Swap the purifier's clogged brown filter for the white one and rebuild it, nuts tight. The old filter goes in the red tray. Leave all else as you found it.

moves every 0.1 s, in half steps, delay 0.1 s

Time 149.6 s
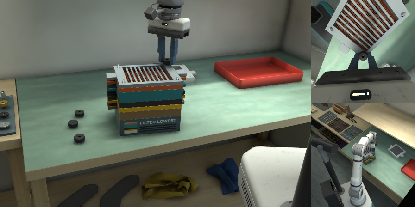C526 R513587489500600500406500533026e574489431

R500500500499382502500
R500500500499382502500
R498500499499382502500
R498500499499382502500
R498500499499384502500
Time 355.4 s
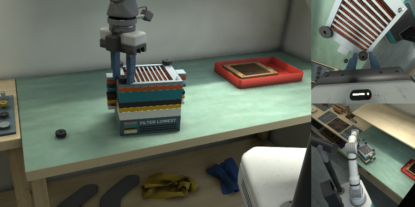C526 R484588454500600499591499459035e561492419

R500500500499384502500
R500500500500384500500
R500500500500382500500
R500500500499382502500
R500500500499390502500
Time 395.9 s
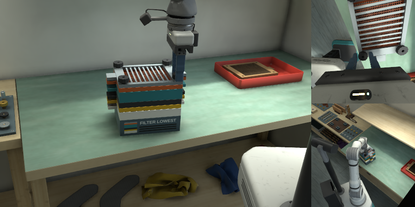C526 R519588461501600500467500594035e584482416

R500500500498382499500
R500500500498382501500
R500500500499382502500
R500500500499382502500
R501498498500382500500
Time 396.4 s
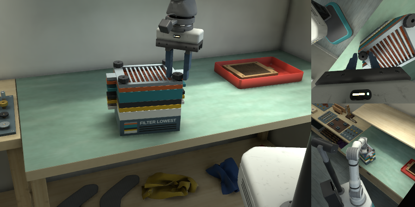C526 R519588461500600500402500519035e584481415

R500500500500384500500
R500500500500384500500
R500500500500382500500
R500500500500382500500
R500500500499382502500
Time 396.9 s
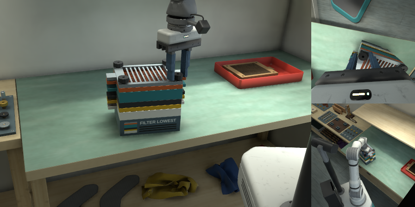C526 R519588461500600500434501425035e584481415

R500498500499382502500
R500498500500382500500
R500500500500382500500
R500500500500382500500
R500500500500382500500
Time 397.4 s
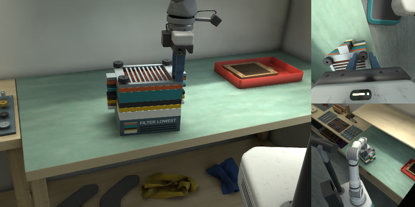C526 R519588461500600500532500405035e584481415

R500498500499382502500
R500500500499384502500
R500500500500384500500
R500500500500382500500
R500500500500382500500
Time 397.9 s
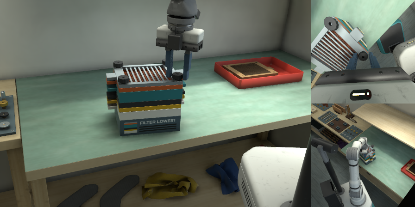C526 R519588461500600500598500480035e584482416

R502500501499382502500
R501500498499382502500
R500500500500390500500
R500500500500428500500
hold
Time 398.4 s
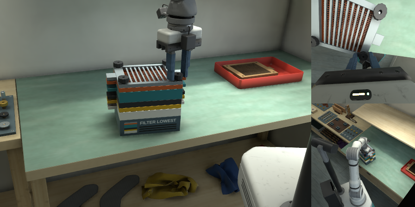C526 R519588461501600500575500566035e584482416

hold
R500500500500500500465
hold
hold
hold
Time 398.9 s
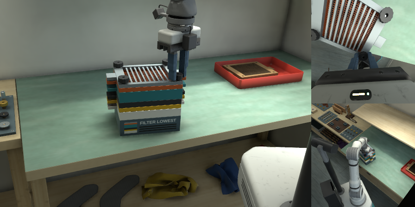C526 R519588461500600499574500568027e584482416

hold
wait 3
R500498500500544500500
R500498500500588500500
R500498500500610500500
R500498500501610498500
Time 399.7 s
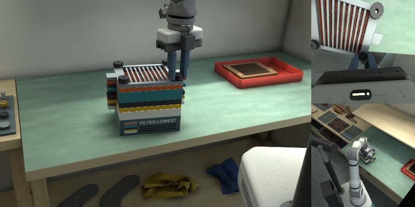C526 R519588461500600499594500534026e584482416

R500498500501610498500
R500498500501612498500
R500498500501612498500
R500498500501612498500
R500498500499610498500
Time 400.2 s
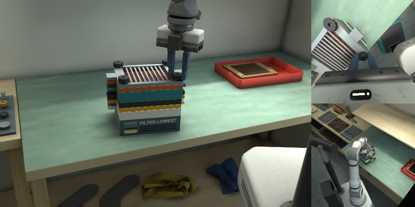C526 R519588461499600500581501441026e584481415

R500498500499610498500
R500498500499612498500
R500498500500612500500
R500498500500612500500
R500498500500610500500
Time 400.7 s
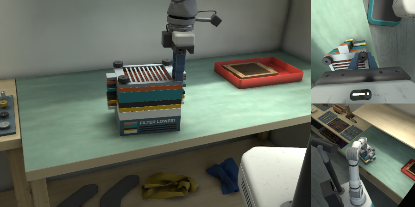C526 R519588461500600500495500400026e584481415

R500498500500610500500
R499498502501612498500
R499498502501612498500
R499498502501612498500
R499498502501610498500
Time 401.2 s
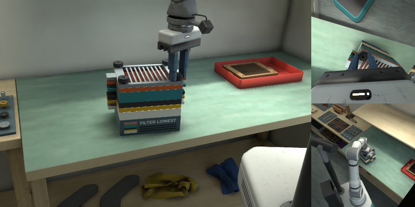C526 R519588461500600500414500449026e584481415

R499498502501608498500
R499498502501594498500
R499498502501578498500
R499498502501568498500
R499498502501564498500
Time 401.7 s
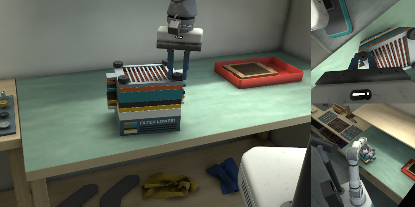C526 R519588461500600500404500528026e584481415

R499498502501564498500
R500498500501566498500
R500498500501566498500
R500498500499566498500
R500498500499566498500
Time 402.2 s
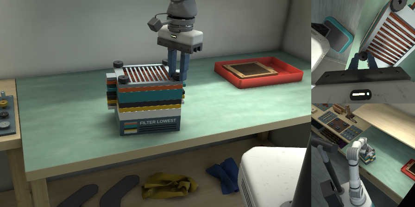C526 R519588461500600500435500576026e584482415

R500498500498566499500
R500498500500566500500
R500498500500562500500
R500498500500542500500
hold
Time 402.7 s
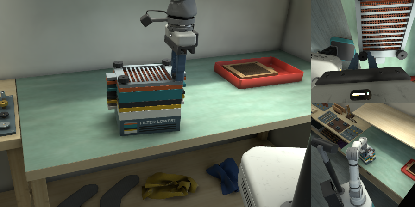C526 R519588461500600500484500599026e584482416

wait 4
R500496500
hold
hold
R500496500498502499510
R500496500498502499509
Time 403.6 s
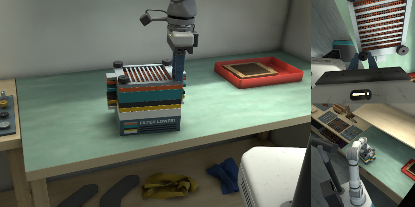C526 R519588461500600500488500599027e584482416

hold
R502500501500500500500
R502502501500476500500
R500500500500436500500
R500500500500404500500
